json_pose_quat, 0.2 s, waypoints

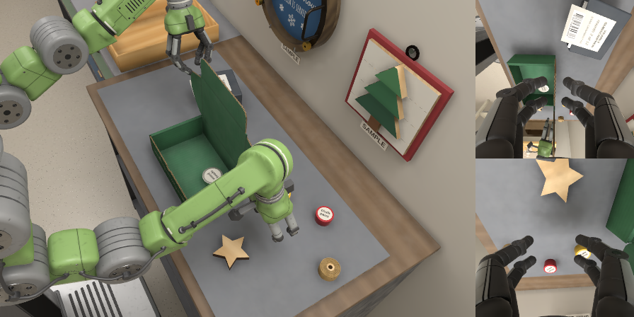R 533 -263 115, 20 2 -98, 4 100 3, 64, tips 19 -40 146, 18 40 147, -18 40 147, -18 -40 146. L 552 163 239, 0 -31 -95, 100 -1 0, 23, tips 18 20 147, 18 -20 147, -18 -20 147, -18 20 147. Base. Camera 225 -576 904, 33 51 -80, 86 -51 3
{"right": {"position": [0.533, -0.263, 0.115], "rotation": [0.103, 0.020, 0.994, 0.013], "gripper": 0.064, "thumb": [0.019, -0.040, 0.146], "index": [0.018, 0.040, 0.147], "middle": [-0.018, 0.040, 0.147], "ring": [-0.018, -0.040, 0.146]}, "left": {"position": [0.552, 0.163, 0.239], "rotation": [0.109, 0.702, 0.695, -0.110], "gripper": 0.023, "thumb": [0.018, 0.020, 0.147], "index": [0.018, -0.020, 0.147], "middle": [-0.018, -0.020, 0.147], "ring": [-0.018, 0.020, 0.147]}, "base": [0.000, 0.000, 0.000]}

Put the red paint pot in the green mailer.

{"right": {"position": [0.589, -0.282, 0.104], "rotation": [0.081, 0.020, 0.996, 0.007], "gripper": 0.065, "index": [0.018, 0.041, 0.146], "middle": [-0.018, 0.041, 0.147]}, "left": {"position": [0.553, 0.163, 0.238], "rotation": [0.109, 0.702, 0.695, -0.111], "gripper": 0.024}}
